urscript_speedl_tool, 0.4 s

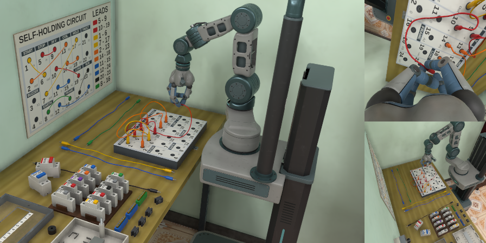R 40 760 1596, 0 100 0, -72 0 70, 0, tips 0 28 121, 10 0 156, 0 43 158, -10 0 156. Base. Camera 870, 3 47 88, 100 -6 0

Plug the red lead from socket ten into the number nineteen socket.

speedl(in_tool([0.001, -0.028, 0.001, 0.68, 0.01, 0.00]), a=5)
rq_move(255)
set_thumb([0.000, 0.000, 0.000])
set_index([0.000, 0.000, 0.000])
set_middle([0.000, 0.000, 0.000])
set_ring([0.000, 0.000, 0.000])
set_base([0.000, 0.000, 0.000])
